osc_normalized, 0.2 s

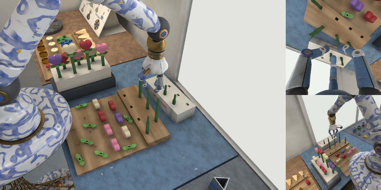R 546 -64 168, 1 0 -100, 10 100 0, 25, tips 0 -20 146, 17 10 147, -18 10 146. Base. Camera 131 -592 792, 40 58 -71, 84 -54 4

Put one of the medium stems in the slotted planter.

[-0.075, 0.040, -0.054, 0.002, -0.005, -0.013, 0.65, 0.000, 0.000, 0.000, 0.000, 0.000, 0.000, 0.000, 0.000, 0.000, 0.000, 0.000, 0.000]
